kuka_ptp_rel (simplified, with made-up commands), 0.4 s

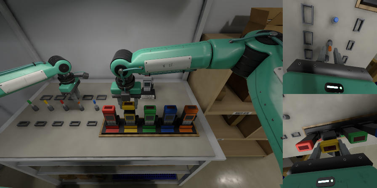R joints 106 7 -97 101 -77 83 -92, 473 88 188, 3 -1 -100, 7 -100 1, 54. L joints 89 65 -90 100 89 -89 -50, 576 405 112, 0 0 -100, -100 -8 0, 25. Torso joints 614. Base. Camera 138 8 572, 74 5 -68, 7 -100 0

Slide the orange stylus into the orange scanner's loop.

R: PTP_REL {A1 -1.49, A2 -0.44, A3 -2.72, A4 0.78, A5 -2.80, A6 -2.75, A7 1.01}
R: GRIP(44.3)
L: PTP_REL {A1 -2.23, A2 -0.18, A3 -0.67, A4 -0.35, A5 -1.20, A6 2.40, A7 -0.11}
L: GRIP(0.4)
